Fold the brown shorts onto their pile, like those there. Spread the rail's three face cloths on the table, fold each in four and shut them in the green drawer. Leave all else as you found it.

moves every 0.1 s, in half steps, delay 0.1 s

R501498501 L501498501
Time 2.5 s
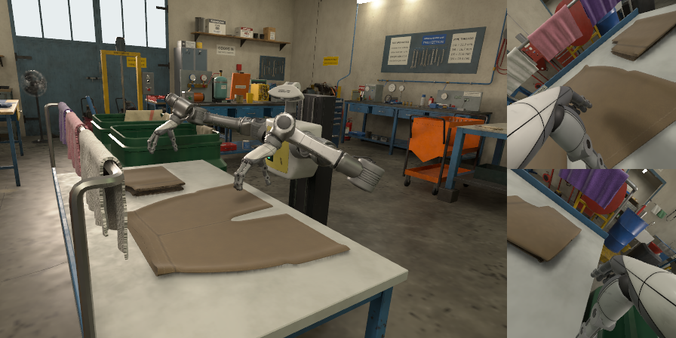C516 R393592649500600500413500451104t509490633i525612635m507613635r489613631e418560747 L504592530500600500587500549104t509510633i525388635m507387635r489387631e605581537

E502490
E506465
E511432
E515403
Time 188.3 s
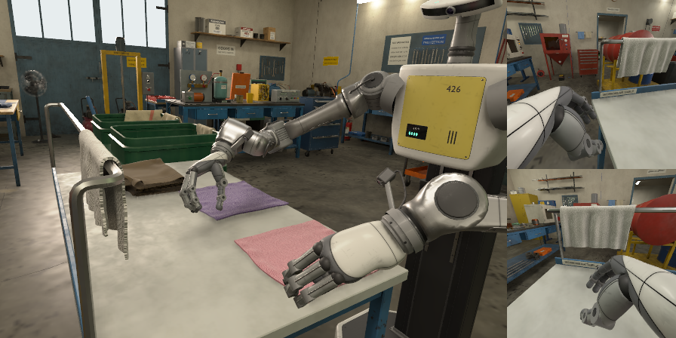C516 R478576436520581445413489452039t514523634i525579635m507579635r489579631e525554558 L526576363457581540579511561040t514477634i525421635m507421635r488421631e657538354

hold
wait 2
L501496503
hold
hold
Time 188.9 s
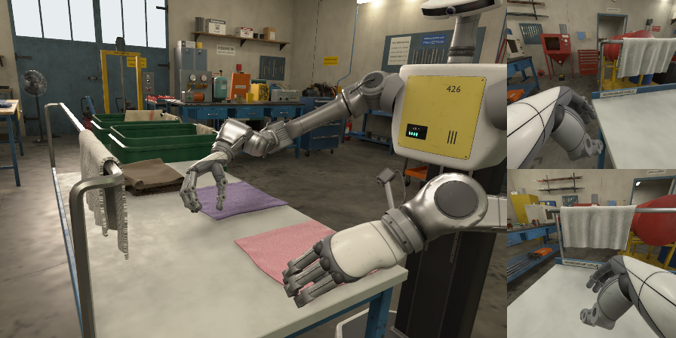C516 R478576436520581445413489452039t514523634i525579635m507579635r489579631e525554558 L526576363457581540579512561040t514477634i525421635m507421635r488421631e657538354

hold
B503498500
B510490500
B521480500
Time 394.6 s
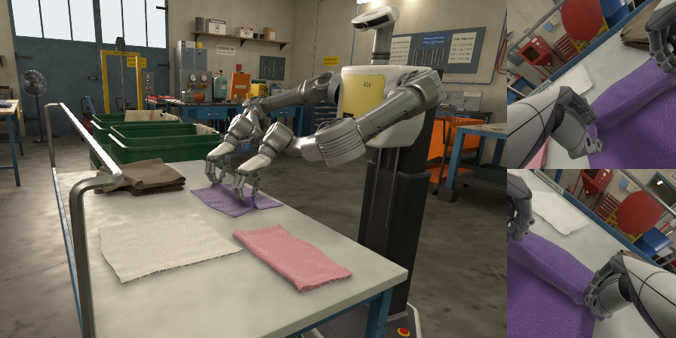C516 R470599560501600500417500444000t518546632i523563635m506562635r489557632e504537662 L499599520499600499583501556036t514476635i525423636m506424635r489423631e558538454

Rt503530484 Lt496526501i494475501m499529465r499529475
Rt503530484 Lt496528498i495471497m500525454r500532453
Rt503530484 Lt497522497i495480497m501512465r500520449
Rt504530484 Lm501502483r500504468
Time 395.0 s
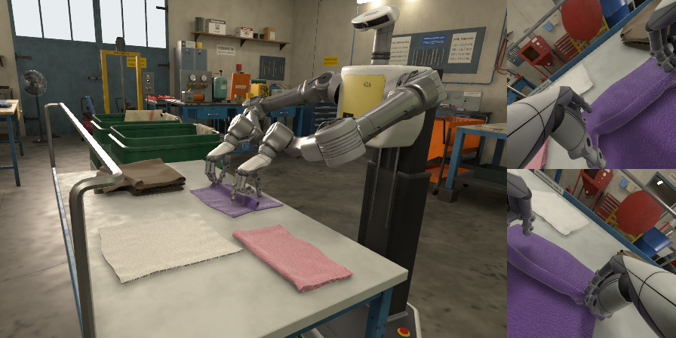C516 R470599560501600500417500444000t518546632i523563635m506562635r489557632e504537662 L499599520499600499583501556066t509505634i519391635m506454589r488458586e558538454

Rt504530484 Lm501501494r501499486
Rt504530484 Li499499500m500499495r501499495
Rt503530484
Rt503530484
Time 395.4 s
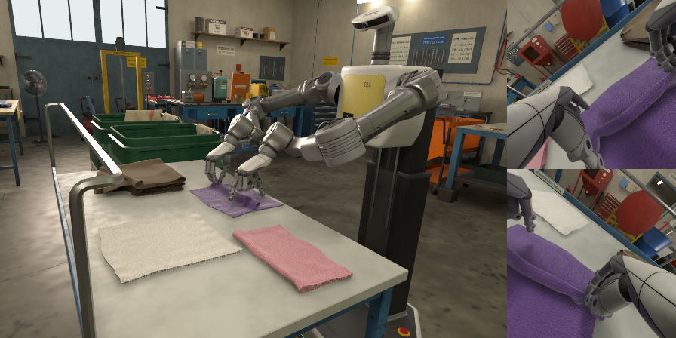C516 R470599560501600500417500444000t518546632i523563635m506562635r489557632e504537662 L499599520499600499583501556074t509510633i517387634m506453581r489456571e558538454

Rt504530484
Rt504530484 Lm500500501
Rt504530484 Li503500500m500498516r500502508
Rt503530484 Li506500501m499483539r499495534
Rt503530484 Li507500501m499449551r497470555
Rt504530484 Li505500500m500445537r494438551
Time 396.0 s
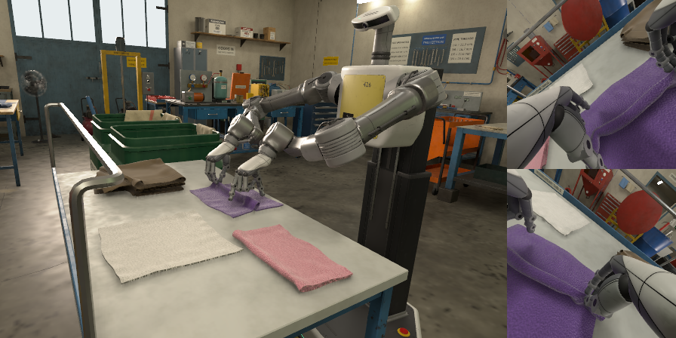C516 R470599560501600500417500444000t518546632i523563635m506562635r489557632e504537662 L499599520499600499583501556077t509510633i521388634m505446609r492457593e558538454

Rt504530484 Lm501458515r499440527
Rt504530484 Li501499500m501478501
Rt503530484 Lm501488500r504483498
Rt503530484 Lr502492499
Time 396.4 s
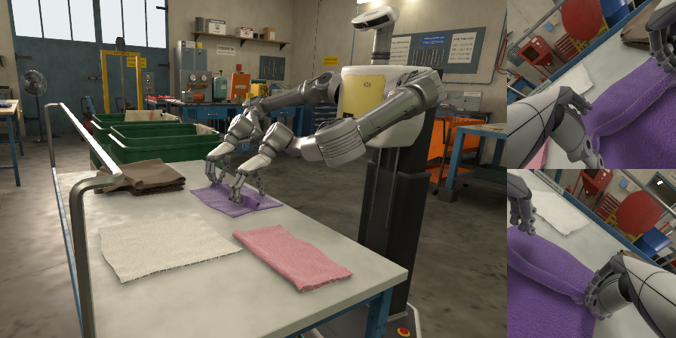C516 R470599560501600500417500444000t518546632i523563635m506562635r489557632e504537662 L499599520499600499583501556102t509510633i524391636m506392635r487394632e558538454

Rt503530484 Lt500497500i501498499m500501500r501498499
Rt503525488i499482493m500491496r500502500 L503496499t501494501i500503500m500507500r500505499
R503496499t500511496i500489497m500495498r500503500 L501494498t501491501i500506500m500511500r500509500
Rt498493502i501500500m500502500r500508500 L497490497t502490500i500507499m500511500r500510500
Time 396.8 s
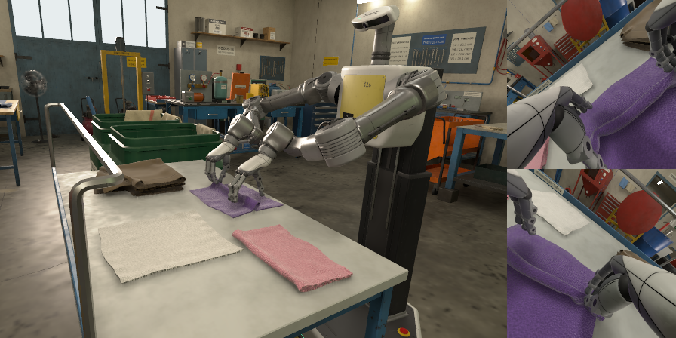C516 R470599560501600500417500444000t518546632i524563635m506562635r489558632e504537662 L499599520499600499583501556096t509506634i524394637m506393635r489392631e558538454

R503494499t498491502i501501500m500501500r500504500 L497490497t502490500m500511500r500511500
Rt498489502i501503500m501503500r500506500 L496490494t502490500i500506499m500511500r500511500
Rt499494501i501501500m501500500r500501500 L496488494t502490500i500508500m500511500r500511500
R502496501t499496500i500503500m500503500r500504500 L494488494t502489500i500510500m500511500r500511500
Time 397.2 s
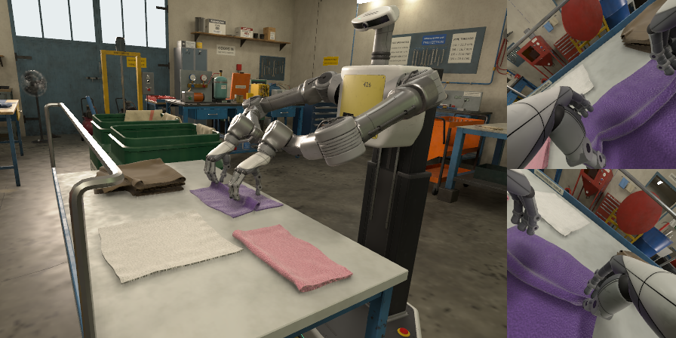C516 R470598560501600500417500444011t516537634i525565635m506564635r489564631e504537662 L498597519499600499583501556073t511493634i524401635m506407635r489406631e558536453

Rt499495500i500505500m500506500r500506500 L492490493t502490500i500511500m500511500r500511500
R501492498t499492500i500509500m500509500r500509500 L493490491501500498500t502490500i500511500m500510500r500511500
R498490495503500497500t498490500i500510500m500511500r500510500 L491490490504500495500t501491500i500511500m500505500r500505500e498484495
R494488492505500493500i500508500m500508500r500508500 L491492490505500493500t500498500i500505500m500503500r500504500
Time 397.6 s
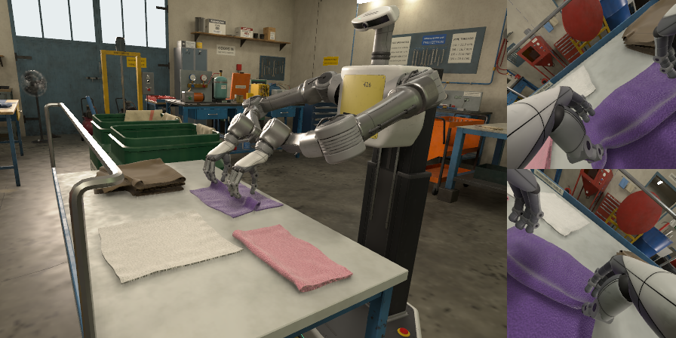C516 R470598560501600500417501444025t515530635i525571635m507571635r489572632e503536662 L496595517500600499583500556047t513481634i524415635m506420635r489419631e557534453

R493486491505500493500 L491496488505500493500t500498500i500505500
R491486488505500493500 L489498490506500494500t500498500i500502500m500502500
R489486488506500494500t500499500 L489498490507500492500t500501500i501500500m500501500
R488490485507500492500e480482472 L491502488507500492500t500498500i500502500
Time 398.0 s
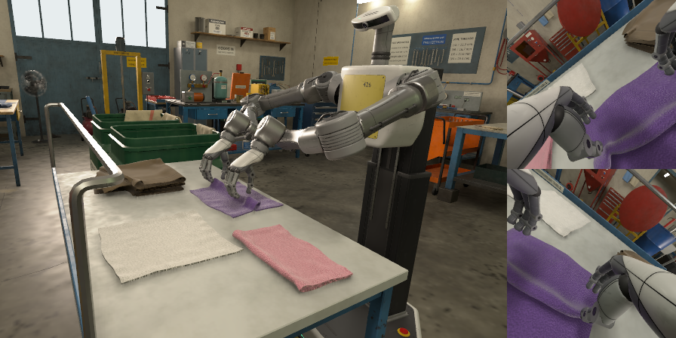C516 R468595558506600504417507444036t514525634i525577635m507577635r489578632e500533658 L493595516505600504583493556040t514477634i524421635m506422635r489422631e558533451

R488494485507500492500e481484470 L491504488507500492500t500492498i500505499m500502499
R486498485507500492500e481486468 L491506490505500491500t500500501i500501500m500499500
R486500487505500491500 L492508493505500491500t500501500i500500501m500499500
R486504487505500491500 L494510494507500492500t499503501i500499501
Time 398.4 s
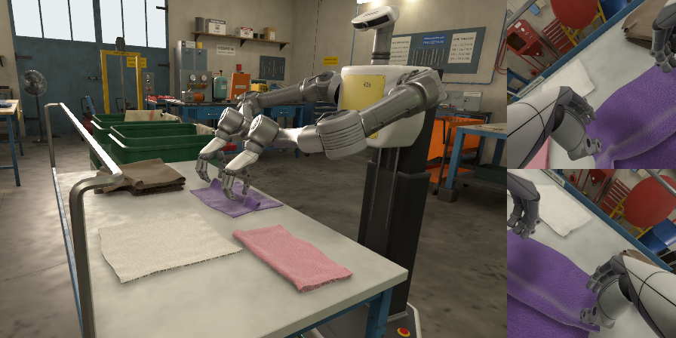C516 R465595555512599509418515445037t514524634i525577635m507577635r489578632e497530652 L491596514512599508582485555036t514475634i525423635m506423635r489422631e558532451

R488510487507500492500 L494512492507500492500
R491514488507500492500 L496512492507500492500
R493516491505500491500 L498514495507500492500
R494516494505500493500 L499514496505498491500
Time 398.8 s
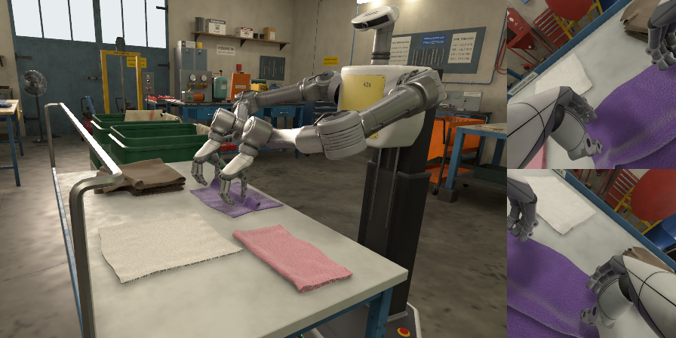C516 R463598553519597513420523445037t514524634i525577635m507577635r489578632e495530647 L490599513519597513581477554038t514476634i525422636m506422635r489422631e558533451

R498516495505500493500 L501512498505498491500
R499516497506500496500 L501510498505500493500
R498514499506500496500 L501510498504500495500
R503510499 L501506498503500497500
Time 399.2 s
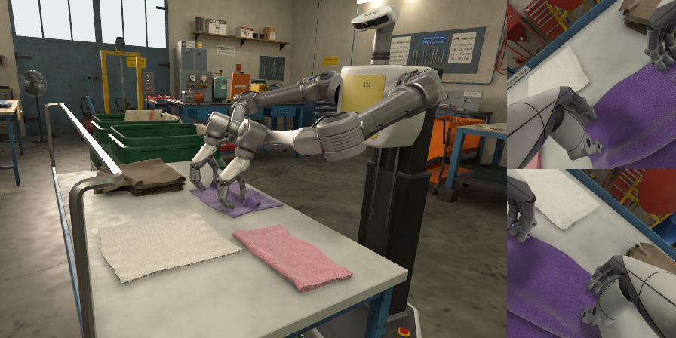C516 R462602553524596517421529446037t514524634i525577635m507577635r489578632e494531643 L489602512525596516579471554038t514476634i525422636m506422635r489422631e558534452

R503502499501500498500
hold
hold
hold
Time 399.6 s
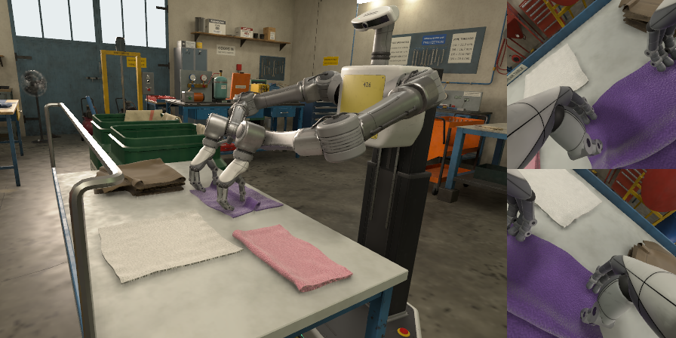C516 R462602552526595517421531447037t514524634i525577635m507577635r489578632e494531643 L489602512526595517579469554038t514476634i525422636m506422635r489422631e558534452

R503500499 L504500499
R504502499 L504502499
hold
R504500501 L502502501
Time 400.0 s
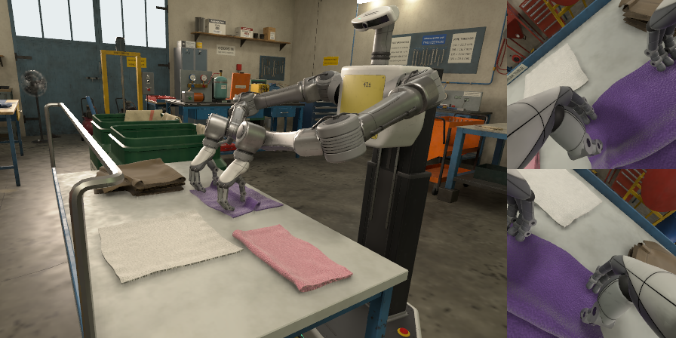C516 R462603552525595517421531447037t514524634i525577635m507577635r489578632e494531643 L490603512525595517579469554038t514476634i525422636m506422635r489422631e558535452

R502502501 L504502501
L504504501
R504502499
L504502499
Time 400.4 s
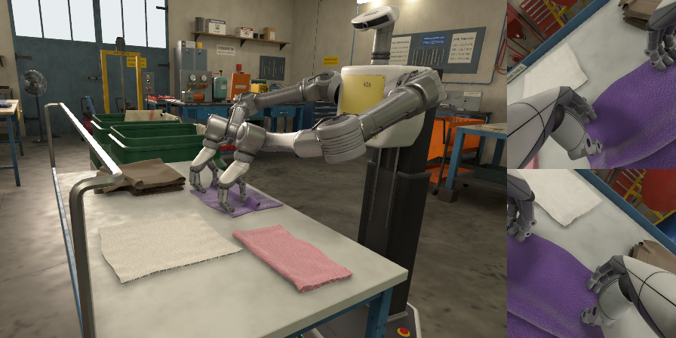C516 R462604553525595517421531447037t514524634i525577635m507577635r489578632e494532643 L490604513525595517579469554038t514476634i525423636m506422635r489422631e558535452

R503502499 L503502499
R497500497 L497504497i500500499
R494500494 L494504494
R490502492i500501500 L491502490i500498500
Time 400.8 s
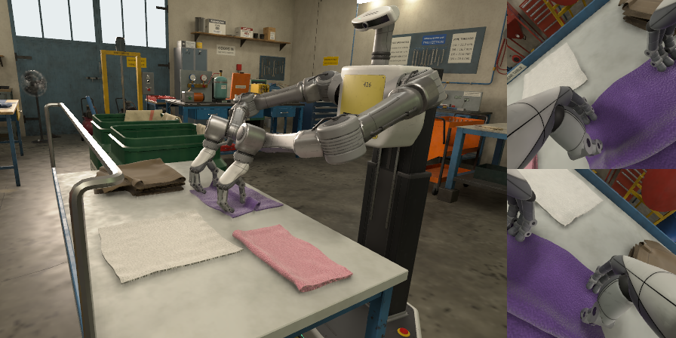C516 R461604552525595517421531446036t514524634i525577635m507577635r489578632e494532642 L489604512525595517579469554036t514476634i524425635m506423635r489422631e558535452

R489504490 L489502490m500499501
R487502489i500502500 L487504489i501496501
R485504488i500503501 L483506488
R485504488i500504501m500502501 L482506485i501495501m500497501
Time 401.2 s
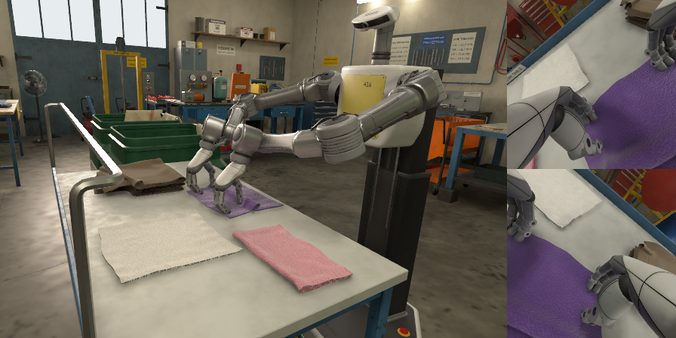C516 R458605550525595517421531446035t514524634i525575635m507576635r489578632e493533639 L486605510525595517579469554035t514476634i525426635m506425635r489422631e558535453

R483506488 L482506485i501494501
R484506486i500506501m500503501 L483508483i501493502m500495502
R484506486 L481508483i501492502
R482508485i501508501m500504501 L481508483i500491502m501494502
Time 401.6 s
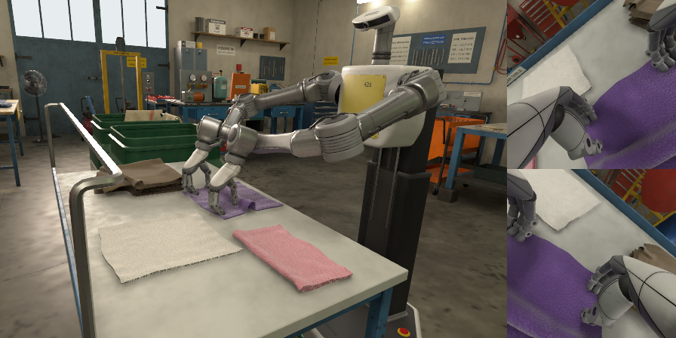C516 R454605547525595517421530446034t514524634i524574635m506575635r489578631e492533635 L481605507525595517579470553035t514476634i525426635m506425635r489422631e557535454

R483508488m500505501 L483510483i500490501
R485508488i501509502 L484510486i500489501m501494502
R486508491i501509502m500506502 L486510487i501489501m500493502
R486508491i501510502 L488510487i501489502
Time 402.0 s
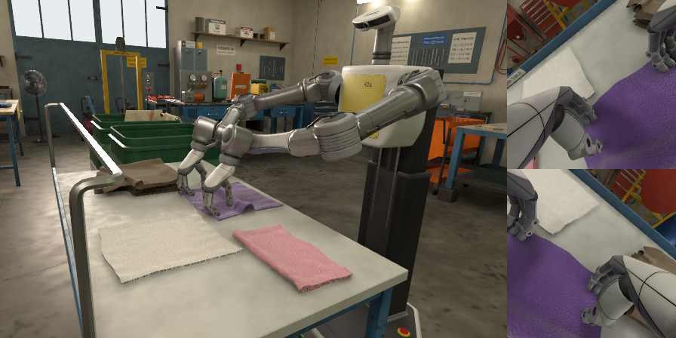C516 R451605545525595517421530446035t514524634i524574635m506577635r489578631e492533632 L478605505525595517579470554036t514476634i524425635m507424635r489422631e556534455

R490510492 L489510488i501489502m500492502
R492508493i501511502m500505502 L491508490i501488502
R495508496i502512501m500506502
L499510496m500493502
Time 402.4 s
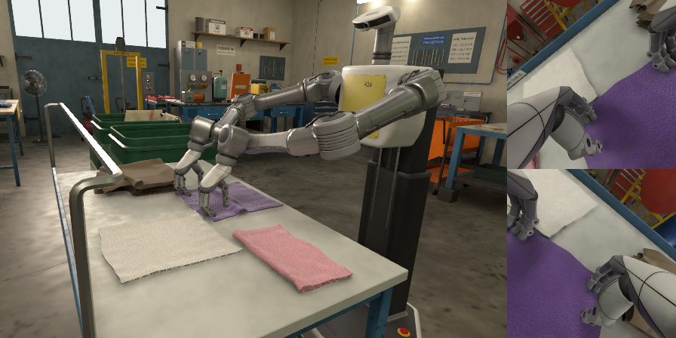C516 R449604543525595517421530446036t514524634i525576635m506577635r489578631e491533630 L475604503525595517579470554037t514476634i524424635m507422635r489422631e555534456

Ri502512501 Li501488501
R502510501 Li502488501
Ri501510501
R502506501500500500500 L503506499500500500500
R504500501499500504500i501510501 L504502499497500501500
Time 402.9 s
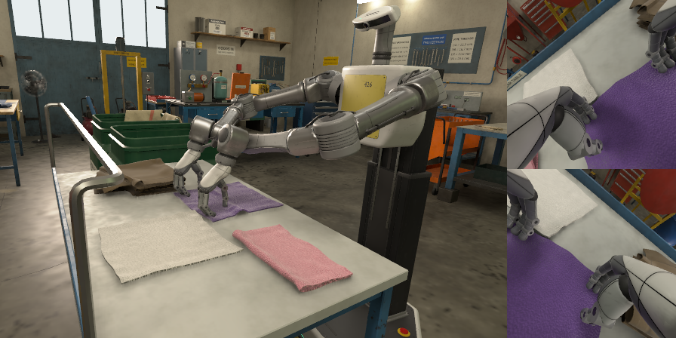C516 R449604543524596516421529446038t514524634i525579635m506578636r489578631e491533630 L475604503524596517579471554039t514476634i525421636m507421636r489422631e555534455

R506494502496500505500 L506496500496500505500
R509488505495500507500 L508488503495500507500m500497501
R511482506495500509500i501503501m500501500 L513484506493500508500i500496500m499499500
R514478509494500511500i500499500m500498499 L516480508493500508500i500501500m499503500
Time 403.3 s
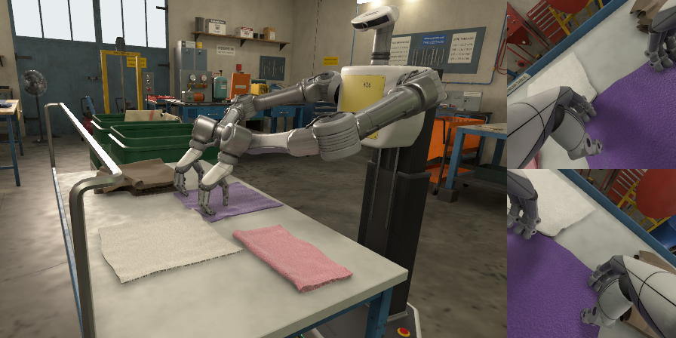C516 R449602544519597513420523445044t514524634i526587636m506582637r489578631e492533634 L476603503519597513580477555046t514476634i526412636m507417637r489422631e556534454

R521480514492500510500i499492500m500496499 L521478512494500511500i499508500m500505499
R524482517492500510500i499492499m500496499 L524480515492500510500i499509500
R528486518492500510500 L529486521492500510500i499507499
R530490523494500511500i500497499 L532490524492500510500m500501499
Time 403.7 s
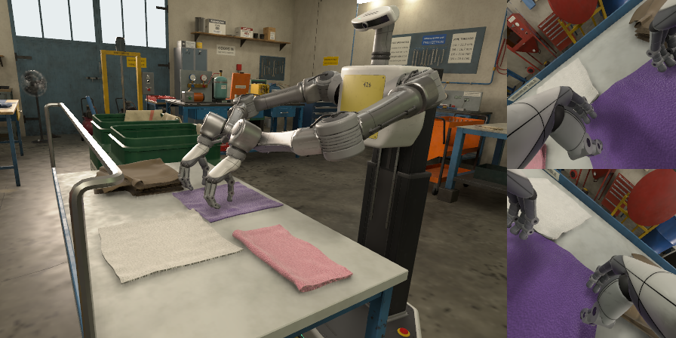C516 R452599547512599509418515444039t514524634i525579636m506579636r489578631e494533640 L479599506513599508582485556040t514476634i525420636m507421636r489422631e557534452

R536494525494500511500 L536494525492500510500e502504501
R537494528493500508500 L539496526495500509500
R535498527493500508500 L539498526495500509500
R534502524495500509500 L538502526493500508500
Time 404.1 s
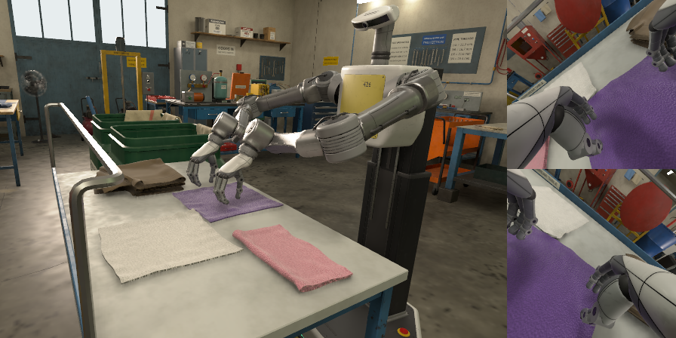C516 R460598553504600503417505444038t514524634i525578635m506578635r489578631e499536652 L487598512505600503582494556038t514476634i525422635m506422635r489422631e558536452

R533504522495500509500 L532504524493500508500
R528504518495500507500e514506526 L529504521495500507500
R519502513497500503500 L521502512
R509500505 L509500503
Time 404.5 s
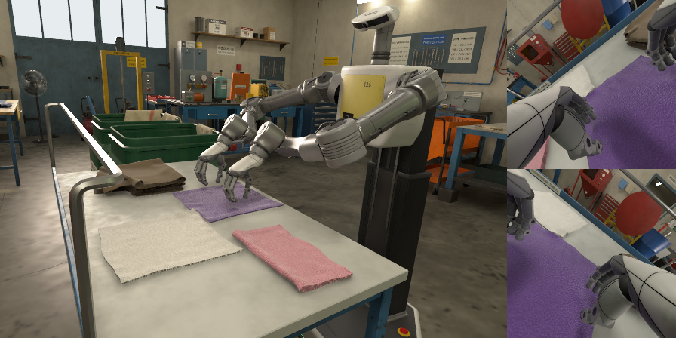C516 R465599557499600500417499444038t514524634i525578635m506578635r489578631e502537658 L493599516500600500583501556038t514476634i525422635m506422635r489422631e559539453

hold
hold
R504504499 L503504499499502502500t500501500i500499500r500499500
R506512500499500502500t500497500i500503500m500502500r500503500 L504512499t500502500i500498500m500498500r500497500
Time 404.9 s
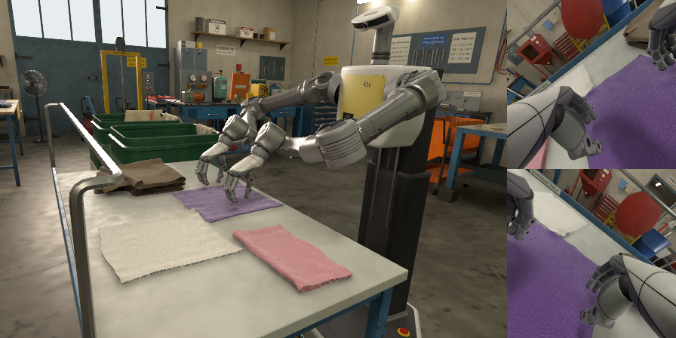C516 R465599557499600500417499444038t514524634i525578635m506578635r489578631e502538659 L493599516499600499583501556038t514476634i525422635m506422635r489422631e559539453

R506520500 L506520500497500503500e501508504
R507522498499500504500 L508524501e500510506
R507520498 L506520500499500504500e503512503
R504516499 L504516499e504510501
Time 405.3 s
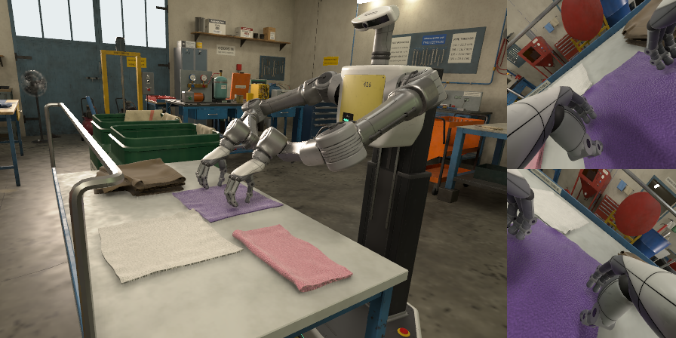C516 R466603557498600499417497444043t514521634i525580635m506580635r489581632e503540659 L493603516498600498583503556042t514478634i525420635m506420635r489419631e559540454

R504508499 L504510499
hold
hold
hold
R502500501
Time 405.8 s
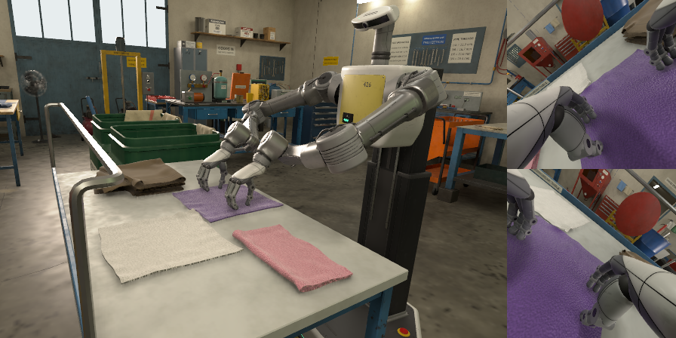C516 R466605557497600499417497444043t514521634i525580635m506580635r489581632e504542659 L494605516497600498583504556042t514478634i525420635m506420635r489419631e559542454

R502504501 L503502499
R503506499 L503506499
R503506499 L503506499
R503508499 L503506499
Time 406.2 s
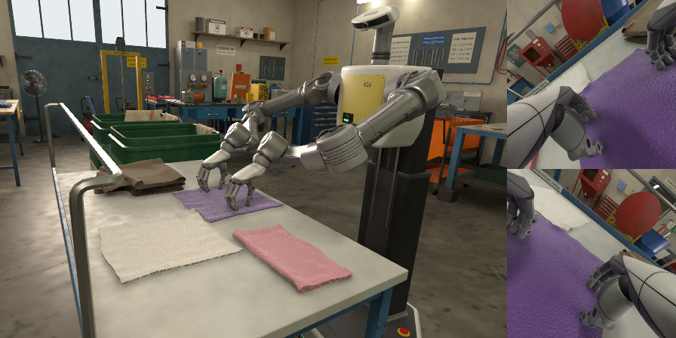C516 R466606557497600499417497444043t514521634i525580635m506580635r489581632e504543659 L494606516497600498583504556042t514478634i525420635m506420635r489419631e560542454

R503508499 L503506499
Rt500501500 Lt500501500
R501508498 L501506498
R502508501499500502500t500503500i500497500m500498500r500497500 L502506501t500499500r500503500
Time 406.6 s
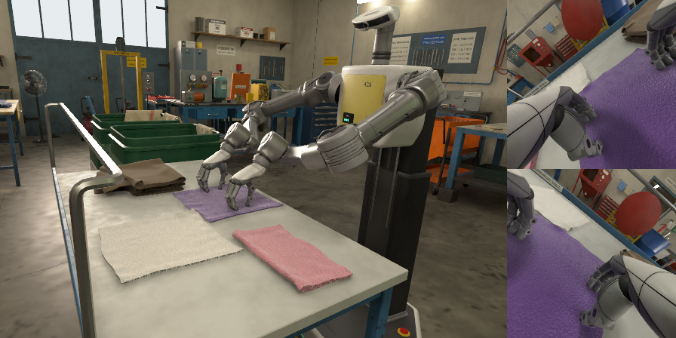C516 R466606557497600499417497444043t514521634i525581635m506580635r489581632e504543658 L494606516497600498583503556042t514478634i525420635m506420635r489419631e560542455

R504508501t501509499i499497500r500494500 L504506501499500502500t501492499i500504500m500502500r500506500
R506508502497500501500t502520496i499491499m500495499 L506506502t502481496i499510498m500505499
R506506502t503532490i498484496m500491497r500496500 L506506502497500501500t503469491i499517496m500509498
R506506502t504535487i498480494m500489496r500497500 L506506502497500503500t503466487i498519494m500511497r500503500
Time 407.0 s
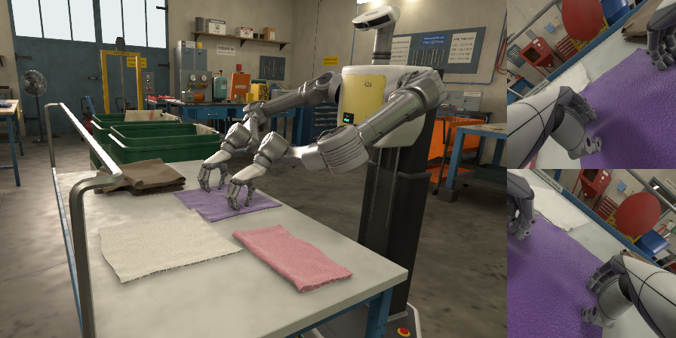C516 R466607557497600498417496444019t517538631i524572634m506575634r489575632e505543659 L494607517497600497583504556018t517462631i524429634m506425634r489425631e560543455

R506504502499500504500t502524490i499484495m500490497r500496500 L506504502t502476491i499515496m500510498r500504500
R508502503t500515495i499488497m500492499r500495500 L508502503t500486495i499511497m500508499r500506500
R509502503t500513495r500495500 L510502501499500502500t500488496r500505500
R509504503497500501500t500516493i499485496m500492499r500496500 L508506501t500486494i499514496m500506499r500505500
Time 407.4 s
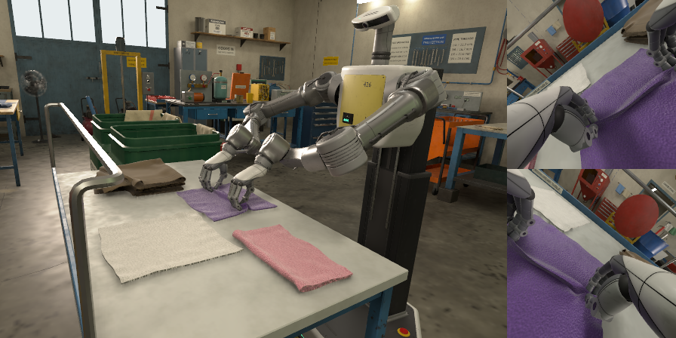C516 R467607557495600497417494444003t519549628i524568634m506568633r489570631e506544660 L495607517495600496583506556001t519450628i524433633m507433633r489430631e560544455

R508506503t500514494r500496500 L508506501497500503500t500489496i499513497r500505500
R507508505499500502500t501517493i499483495m500492498r500496500 L508508503t500488495i499514496
R507508505499500504500t501516493r500496500 L508508503497500501500t500488495i498514496m499505499r500503500
R507508505499500504500t501519491i498481494m499491497 L508508503499500504500t501482491i498518494m499507498r500503500
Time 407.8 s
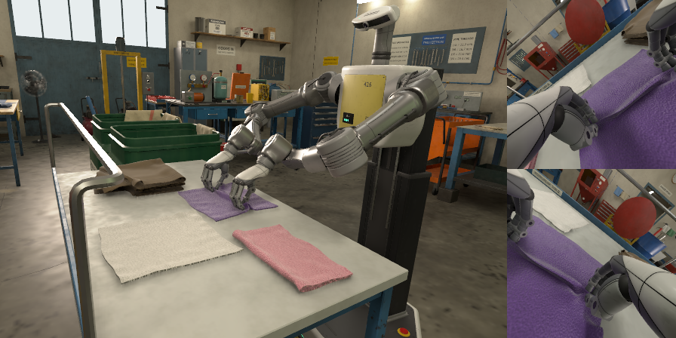C516 R468607558493600496418492444002t519549629i524568635m507566634r489566632e507545661 L496607517493600495583509556000t519450629i525433634m507434633r489435631e560544456

R507508505499500504500t501520490i498480493m499490497r500497500 L509508503497500503500t501482491m500508498
R507508505499500504500t501521490 L509508503497500503500t501480490i498520493m500508497
R507508505497500503500t502522489i498479492 L508508503t501480489m500508497r500502500
R507508505t502522489m500490496r500498500 L508508503t502479489i496520492m499509497
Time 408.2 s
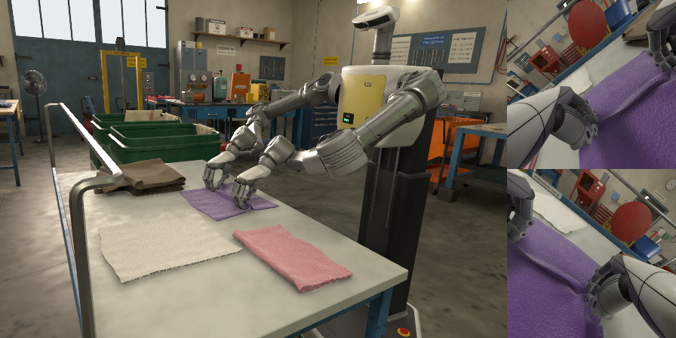C516 R468607558489599493418487444001t519549630i525568635m506566635r489563632e509547663 L496607518489599493582513555000t519450629i526435635m506436634r489438632e560546456

Rt502522489i497478492m500489496 Lt502479489i496520492r500502500
Rt502522489i497478492 Lt502478489
Rt502522489 Lt502478489i497521492
Rt502523488i498477491r500498499 Lt502478489m500509497r500501500
Rt502523488m500489495 Lt502478488
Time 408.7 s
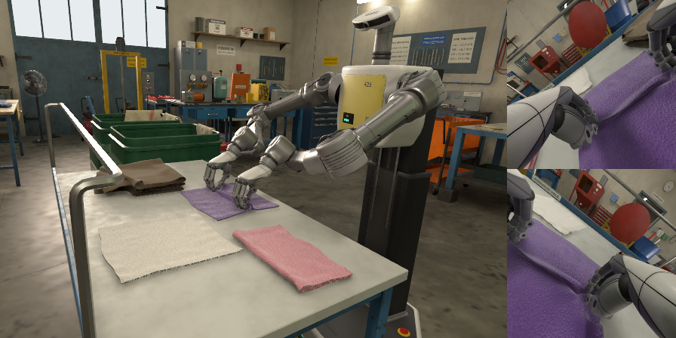C516 R469607559489599492418487444001t519549630i526567635m507565635r489561631e510547664 L497607518489599493582513555000t519449630i526434635m506437635r489440632e560546457

Rt502523488 Lt502478488i496522491m500510496r500502500
Rt502523488 L503508499t502477488
Rt502523488 Lt502477488
Rt502523488 Lt502477488
Rt502523488 Lt502477488i496523491m500510496
R504504501t502523488 L503504499501500496500t502477488
R504496501504500495500t502523488 L503496499504500495500t502477488
R503486499505502493500t502524487 L503488497504500495500t502476487i498524490m500510496r500501500
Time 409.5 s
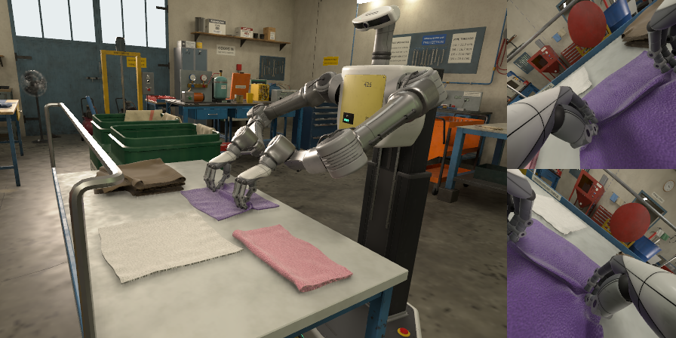C516 R469607559490599493418488444001t519549630i526567635m507565635r489561631e509547664 L497606518491599494583511555000t519449630i523434636m506438635r489441632e560545456

R501476498504500495500t502524487 L503478497504500495500t502476487
R503466499504500495500t502524487m499489495 L501468496504500495500t502476487
R504462499504500495500t502524487 L501464498502500494500t502476487
R503464499504500495500t502524487 L501464498502498494500t502476487
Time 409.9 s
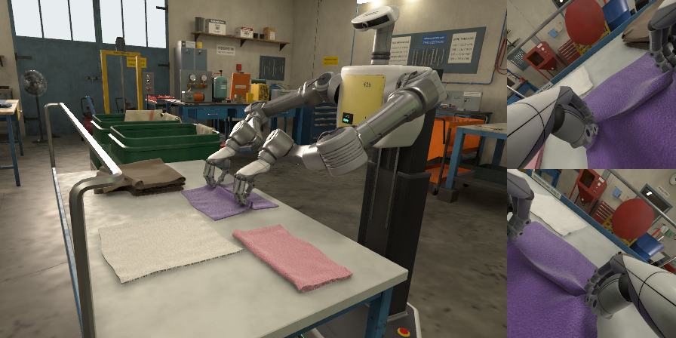C516 R469601559494600496417493444001t519549630i527567635m506565635r489560631e507542663 L497601518494600496583507555000t519449630i521434636m506438635r489442632e560543455

R500466500504500495500t502524487 L501466498504498495500t502476487e491476495
R501470498504500495500t502524487 L501470498504500495500t502476487
R501474496503500497500t502524487 L503476499t502476487
R503482499t502524487 L503482499501500498500t502476487
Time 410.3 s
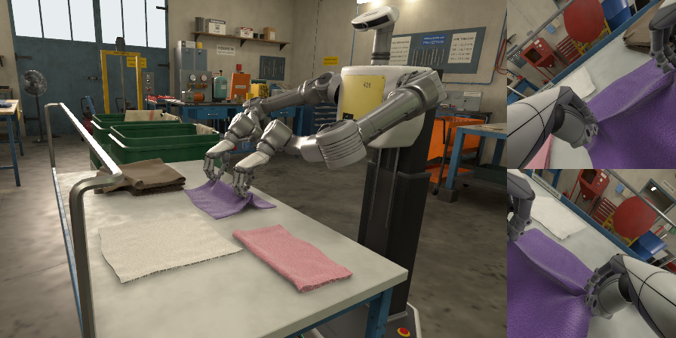C516 R469595559497600498417497444001t519549630i527567635m506565635r489560631e504537662 L497595518498600498583503556000t519449630i521434636m506438635r489442632e558538453

Rt502524487 Lt502476487
Rt502524487 Lt502476487
Rt502524487 Lt502476487
Rt502524487 Lt502476487
R503494499501500498500t502524487 L503494499t502476487
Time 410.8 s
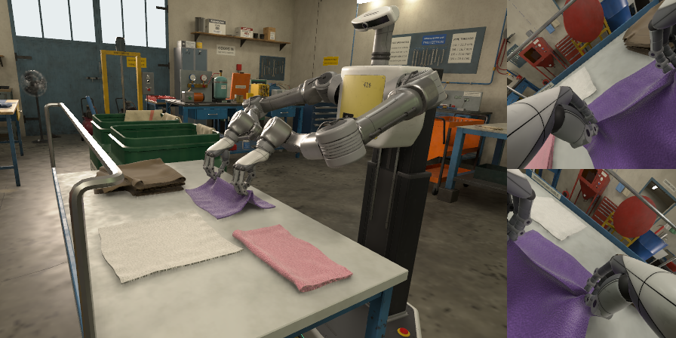C516 R469594559497600498417497444001t519549630i527567635m506565635r489560631e504537662 L497594518498600498583503556000t519449630i521434636m506438635r489442632e558538453

R503484499t502524487 L503486499502500501500t502476487
R503476497503500499500t502524487 L503476497503502499500t502476487
R505470498503500497500t502524487 L505470498503502497500t502476487
R505464498504500495500t502524487e487472494 L507466498503500497500t502476487
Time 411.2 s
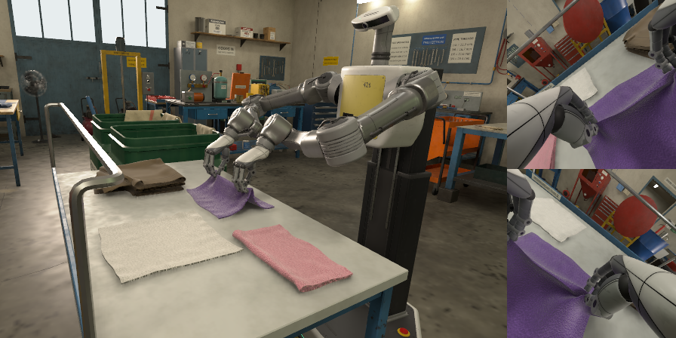C516 R469590559499600500417499444001t519549630i527567635m506565635r489560631e503534662 L497590518499600500583501555000t519449630i521434636m506438635r489442632e558536452

R507460498504500495500t502524487e486466493 L507462498504500495500t502476487
R509458499504500495500t502524487e486466491 L508458501505500493500t502476487
R511458500505500493500t502524487 L509458499503500492500t502476487
R513456500505500493500t502524487 L511458498503500492500t502476487
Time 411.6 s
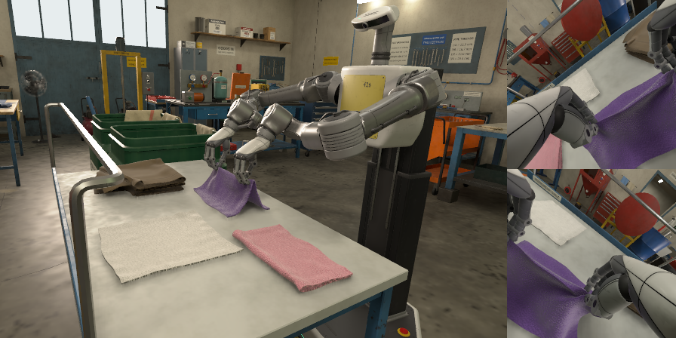C516 R471582559503600502417504444001t519549630i527567635m506564635r489560631e500527661 L498582518503600502583496555000t519449630i521434636m506438635r489442632e558532451

R515458499505500493500t502524487 L515460501505500493500t502476487
R517460500507500492500t502524487 L516460501507500492500t502476487e497466490
R519462500507500492500t502524487 L518464502505500491500t502476487e493448489
R520468503505500491500t502525487 L520468503505500491500t502476487e495450490
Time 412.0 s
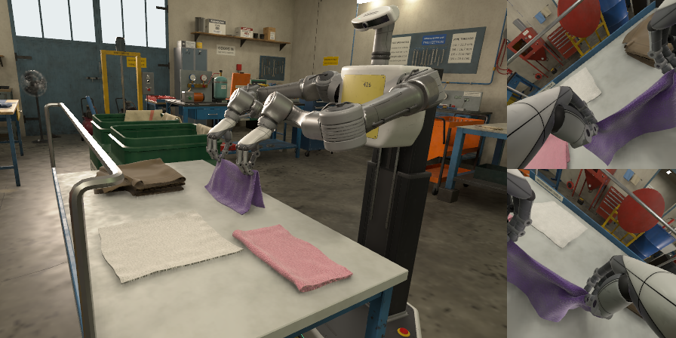C516 R474574559509599506417511445001t519548630i527566635m506564635r489560631e498521660 L501574518509599506583489555000t519449631i521434636m506438635r489442632e557524449

R520472505505500491500t502525487 L520472503505500493500t502476487e498468493
R518474504505500493500t502525487r500499500 L518476502505500493500t502476487e500476494
R516480501504500495500t502525487 L516480501505500493500t502476487e499476496
R513486500503500497500t502525487m500489496 L512484502t502476487e499480497
